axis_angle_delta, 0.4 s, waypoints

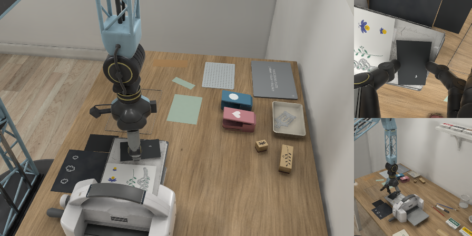R 517 -41 842, -1 -1 -100, -26 97 -1, 50, tips 0 -37 176, 30 121 160, 0 35 178, -30 125 157. Camera 735 -637 1557, -12 70 -70, 99 15 -1

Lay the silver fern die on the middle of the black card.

position: 0.0 0.0 -0.2; thumb: 0.0 0.0 0.0; index: 0.0 0.4 -0.4; middle: 0.0 0.0 0.0; ring: 0.0 0.0 0.1
